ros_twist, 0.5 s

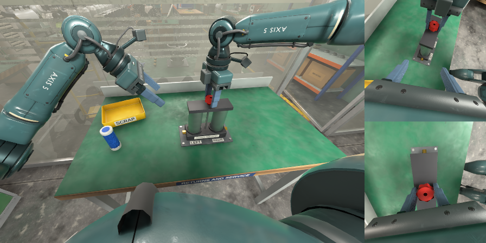R 463 -216 191, 0 0 -100, -100 -6 0, 40. L 467 -30 245, 2 -63 -78, -100 -3 -1, 82. Base. Head -14 45. Camera 108 -20 471, 69 -17 -70, -24 -97 0

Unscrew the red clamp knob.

right_twist: {linear: {x: 0.000, y: 0.001, z: 0.002}, angular: {x: -0.01, y: 0.00, z: 2.07}}
right_gripper: {position: 0.029}
left_twist: {linear: {x: 0.000, y: 0.000, z: 0.000}, angular: {x: 0.00, y: 0.00, z: 0.00}}
left_gripper: {position: 0.082}
cmd_vel: {linear: {x: 0.000, y: 0.000}, angular: {z: 0.000}}
head: {pan: 0.00, tilt: 0.00}
